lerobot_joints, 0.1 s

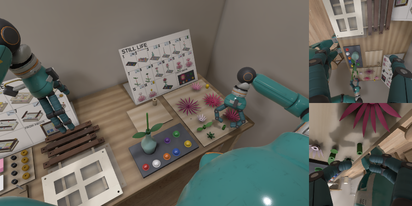R joints 24 64 1 119 99 -104 -173, 312 -291 54, -27 42 -86, -83 -56 -1, 34, tips 0 -26 129, 12 25 131, -12 25 131. L joints 118 82 -68 88 -61 106 30, 477 290 343, -4 -19 -98, 98 -18 -1, 126, tips 0 75 145, 12 -74 147, -12 -74 147. Torso joints 435. Base. Camera 47 227 750, 58 -32 -75, -49 -87 -1
{"right_j1.pos": 23.5, "right_j2.pos": 64.0, "right_j3.pos": 1.2, "right_j4.pos": 118.9, "right_j5.pos": 99.4, "right_j6.pos": -104.3, "right_j7.pos": -172.6, "right_grip.pos": 27, "right_thumb_x.pos": 0.0, "right_thumb_y.pos": -25.8, "right_thumb_z.pos": 129.2, "right_index_x.pos": 11.5, "right_index_y.pos": 25.1, "right_index_z.pos": 130.6, "right_middle_x.pos": -11.5, "right_middle_y.pos": 24.6, "right_middle_z.pos": 131.0, "left_j1.pos": 117.8, "left_j2.pos": 82.1, "left_j3.pos": -68.5, "left_j4.pos": 87.9, "left_j5.pos": -61.1, "left_j6.pos": 106.2, "left_j7.pos": 30.0, "left_grip.pos": 100, "left_thumb_x.pos": 0.0, "left_thumb_y.pos": 75.1, "left_thumb_z.pos": 145.4, "left_index_x.pos": 11.5, "left_index_y.pos": -74.1, "left_index_z.pos": 146.5, "left_middle_x.pos": -11.5, "left_middle_y.pos": -74.1, "left_middle_z.pos": 146.5, "t1.pos": 434.7, "forward.pos": 0.0, "left.pos": 0.0, "turn_left.pos": 0.0}

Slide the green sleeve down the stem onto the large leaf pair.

{"right_j1.pos": 23.8, "right_j2.pos": 61.1, "right_j3.pos": 2.4, "right_j4.pos": 118.7, "right_j5.pos": 97.6, "right_j6.pos": -107.5, "right_j7.pos": -172.5, "right_grip.pos": 26, "right_thumb_x.pos": 0.0, "right_thumb_y.pos": -25.7, "right_thumb_z.pos": 129.2, "right_index_x.pos": 11.5, "right_index_y.pos": 24.7, "right_index_z.pos": 130.5, "right_middle_x.pos": -11.5, "right_middle_y.pos": 24.6, "right_middle_z.pos": 130.9, "left_j1.pos": 117.7, "left_j2.pos": 82.0, "left_j3.pos": -68.5, "left_j4.pos": 87.9, "left_j5.pos": -61.1, "left_j6.pos": 106.1, "left_j7.pos": 30.0, "left_grip.pos": 100, "left_thumb_x.pos": 0.0, "left_thumb_y.pos": 75.1, "left_thumb_z.pos": 145.4, "left_index_x.pos": 11.5, "left_index_y.pos": -74.1, "left_index_z.pos": 146.5, "left_middle_x.pos": -11.5, "left_middle_y.pos": -74.1, "left_middle_z.pos": 146.5, "t1.pos": 435.0, "forward.pos": 0.0, "left.pos": 0.1, "turn_left.pos": 0.0}
